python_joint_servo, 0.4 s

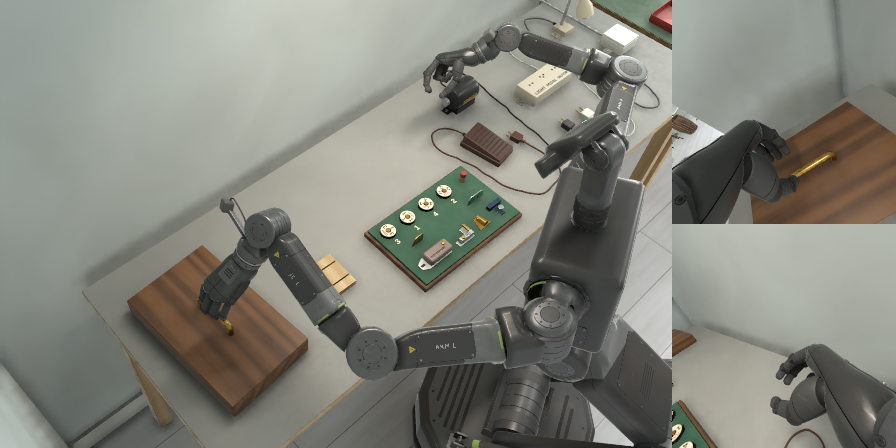R joints 106 94 -90 100 120 -50 22, 478 -416 191, 12 69 -71, 98 -18 -1, 25, tips 15 27 124, 24 67 126, 7 66 125, -10 40 66, -21 39 59. L joints 90 33 -55 64 31 -103 84, 679 361 169, 13 -6 -99, -37 -93 1, 32, tips 15 -23 125, 21 -70 126, 4 -70 125, -12 -72 122, -28 -73 109. Torso joints 191. Base. Camera 191 958 1406, 23 -56 -80, -91 -41 3
right.servo_j([1.849, 1.648, -1.567, 1.748, 2.096, -0.865, 0.387])
right.gripper.move(0.025)
right.move_thumb(0.015, 0.027, 0.124)
right.move_index(0.024, 0.067, 0.126)
right.move_middle(0.007, 0.066, 0.125)
right.move_ring(-0.010, 0.040, 0.066)
right.move_little(-0.021, 0.039, 0.059)
left.servo_j([1.568, 0.572, -0.968, 1.125, 0.542, -1.802, 1.464])
left.gripper.move(0.032)
left.move_thumb(0.015, -0.023, 0.125)
left.move_index(0.021, -0.070, 0.126)
left.move_middle(0.004, -0.070, 0.125)
left.move_ring(-0.012, -0.072, 0.122)
left.move_little(-0.028, -0.073, 0.109)
torso.move(0.191)
base.move(0.000, 0.000, 0.000)

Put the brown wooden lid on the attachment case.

right.servo_j([1.826, 1.654, -1.590, 1.748, 2.102, -0.803, 0.387])
right.move_thumb(0.016, 0.027, 0.124)
right.move_index(0.024, 0.066, 0.126)
right.move_ring(-0.010, 0.040, 0.065)
right.move_little(-0.021, 0.039, 0.060)
left.servo_j([1.543, 0.540, -1.016, 1.032, 0.532, -1.745, 1.504])
left.move_middle(0.004, -0.070, 0.126)
